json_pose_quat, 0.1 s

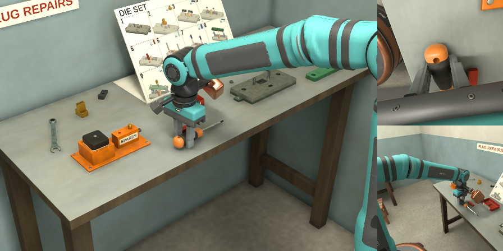R 603 174 15, 0 -1 -100, 97 25 0, 31. Base. Camera -375 789 801, 71 -46 -54, -54 -84 0
{"arm": {"position": [0.603, 0.174, 0.015], "rotation": [0.003, 0.614, 0.789, -0.002], "gripper": 0.031}, "base": [0.000, 0.000, 0.000]}

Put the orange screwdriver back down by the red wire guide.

{"arm": {"position": [0.602, 0.174, 0.014], "rotation": [0.000, 0.614, 0.789, 0.003], "gripper": 0.030}}
